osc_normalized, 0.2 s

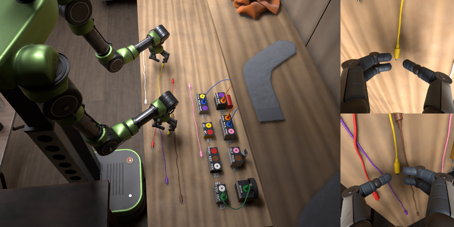R 427 -1 39, 26 -11 -96, 94 -20 28, 22, tips 0 -20 130, 12 19 130, -12 19 130. L 437 508 37, 27 -3 -96, -92 30 -27, 21, tips 0 19 130, 12 -19 131, -12 -18 131. Base. Camera 373 -755 1284, 5 57 -82, 100 -10 0

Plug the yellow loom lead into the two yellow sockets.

[0.021, 0.011, -0.061, 0.045, 0.178, -0.056, 0.77, 0.000, 0.038, -0.018, 0.000, -0.026, -0.012, 0.000, -0.024, -0.013, 0.020, -0.033, -0.076, 0.056, 0.163, 0.012, 0.67, 0.000, 0.000, 0.000, 0.000, 0.000, 0.000, 0.000, 0.000, 0.000, 0.000, 0.000, 0.000]
